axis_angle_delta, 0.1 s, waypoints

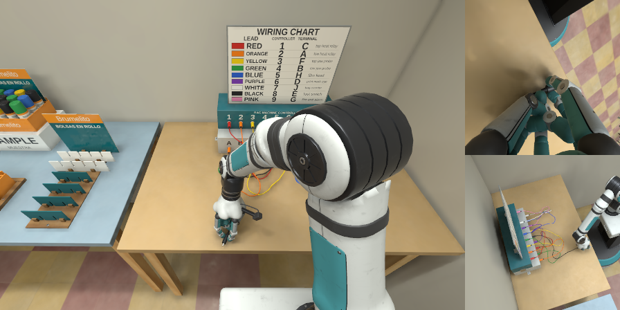R 359 205 854, -32 8 -94, -5 99 10, 20, tips 0 25 105, 22 -8 153, 10 14 150, 4 -11 124, 23 9 78. Base. Head 0 45. Camera 22 187 1557, 71 0 -71, 0 -100 0

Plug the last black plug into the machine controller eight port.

position: 0.0 -0.1 -0.5; rotation: 0.18 -0.98 -0.10 0.5; gripper: 2.4; thumb: 0.0 0.3 -0.5; index: -0.6 0.5 -0.2; middle: -0.3 -0.7 -0.2; ring: 0.8 -0.6 -1.2; little: -0.2 -0.2 1.3
base: 0.0 0.0 0.0
head: -0.5 0.4
